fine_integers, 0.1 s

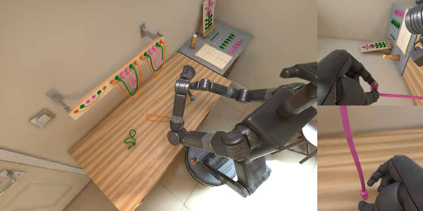R 535 82 69, 10 60 -80, 98 -17 0, 18, tips 15 24 124, 15 70 126, 7 44 74, -10 40 66, -22 39 59. L 504 93 331, 71 -18 -68, 0 97 -26, 2, tips 14 -35 125, 16 -59 126, 7 -45 63, -10 -43 56, -22 -42 51. Base. Camera 61 583 1100, 40 -26 -88, -58 -82 -2
53477,8200,6914,-20226,-16939,-6799,1780,1518,2422,12443,1483,7011,12564,654,4392,7373,-974,4035,6614,-2153,3937,5906,50356,9277,33092,-1306,23360,-3083,217,1358,-3461,12454,1568,-5856,12570,681,-4501,6313,-1001,-4265,5611,-2176,-4190,5098,0,0,0

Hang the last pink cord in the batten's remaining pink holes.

53483,8589,6848,-20169,-16764,-6629,1374,1518,2722,12443,1483,6511,12564,645,4422,7309,-979,4042,6559,-2170,3939,5855,50327,9270,33108,-1304,23357,-3083,0,1460,-4300,12234,1681,-5083,12337,678,-4498,6298,-1000,-4315,5569,-2138,-4189,5091,-4,21,-1
